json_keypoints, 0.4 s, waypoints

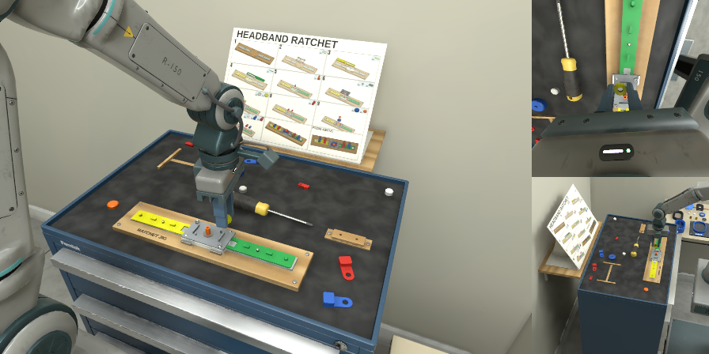R 421 -65 72, 0 0 -100, -98 -18 0, 22. Base. Camera -39 -368 538, 74 35 -57, 43 -90 0
{"arm": {"points": [420.3, -65.4, 192.1, 441.5, -61.7, 72.2, 400.0, -69.1, 72.0]}, "base": [0.0, 0.0, 0.000]}

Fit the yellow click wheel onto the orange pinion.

{"arm": {"points": [409.2, -49.3, 179.4, 419.5, -47.6, 59.4, 399.8, -51.2, 59.3]}}
